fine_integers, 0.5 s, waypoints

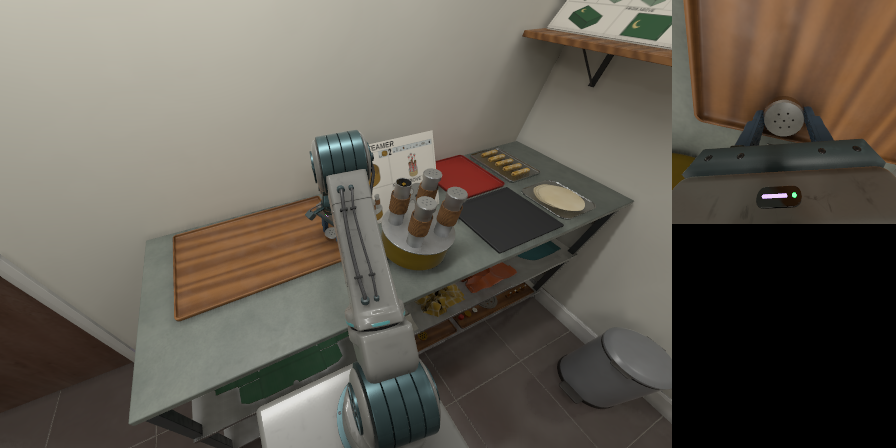R 621 -132 840, 1 -1 -100, 92 38 0, 57. Base. Head -23 44. Camera -1 118 1544, 66 -28 -70, -39 -92 0
62076,-13192,84008,17382,26057,-52,5651,0,0,0,-4032,7751

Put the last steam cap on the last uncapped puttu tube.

61908,-13607,87015,17272,26137,-55,4619,-5,-6,-3,-4030,7751
